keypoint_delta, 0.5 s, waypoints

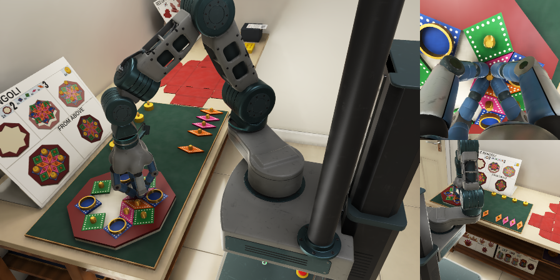R -219 622 634, 0 100 0, 48 0 -88, 11, tips 0 -15 156, 15 0 157, 0 14 157, -15 0 157. Base. Camera 665, -2 59 81, 100 4 0

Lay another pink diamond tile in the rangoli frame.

R502488504498501504502501494t500498500i502500500m500502500r498500500 B500500500
